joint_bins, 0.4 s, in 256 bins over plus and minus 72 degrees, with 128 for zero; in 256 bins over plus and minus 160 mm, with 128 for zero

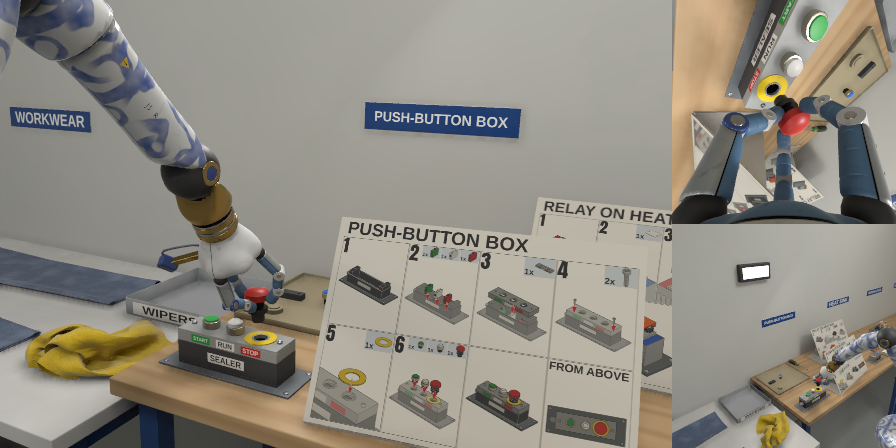R joints -18 30 -23 109 17 14 -6, 622 -28 133, 50 -11 -86, 85 -11 51, 27, tips 0 -8 146, 26 14 146, -24 13 146. Torso joints 581. Base. Camera -195 -400 468, 93 28 -23, 29 -96 3

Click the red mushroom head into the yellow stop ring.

129 129 130 128 129 127 127 22 128 128 128 128 128 128 128 128 128 128 128 128 128
